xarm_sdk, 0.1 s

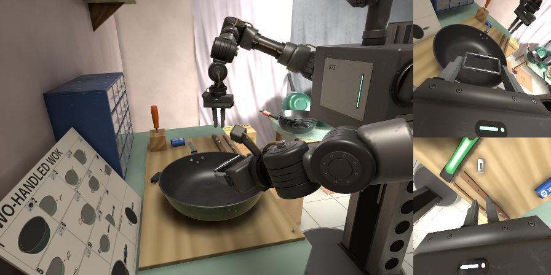R 493 -223 149, 0 1 -100, 87 -50 0, 18. L 552 215 190, 18 -89 -41, -91 -30 27, 85. Base. Camera 701 727 475, -15 -92 -36, -98 18 -5
right.set_servo_cartesian([493.4, -223.0, 148.7, -179.7, -0.6, 60.2])
right.set_gripper_position(137)
left.set_servo_cartesian([551.8, 214.6, 190.0, 147.3, -60.6, -42.4])
left.set_gripper_position(655)
base.move(0.0, 0.0, 0.0)

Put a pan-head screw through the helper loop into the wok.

right.set_servo_cartesian([483.6, -267.3, 114.5, -180.3, 0.0, 60.1])
left.set_servo_cartesian([542.1, 261.3, 165.2, 161.1, -67.8, -58.3])
left.set_gripper_position(578)
